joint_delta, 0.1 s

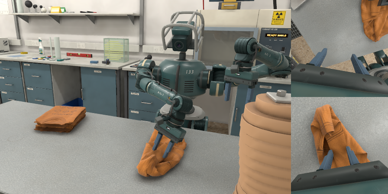R joints 95 -17 -103 35 85 -94 69, 579 32 845, 16 -32 -93, -34 -90 25, 42. L joints 129 54 -103 94 114 -106 7, 436 294 1044, 1 -1 -100, -56 -83 0, 77. Torso joints 262. Base. Camera 1321 219 1302, -90 -31 -29, -33 94 2

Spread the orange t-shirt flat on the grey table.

R492509498511495507505500 B500500500
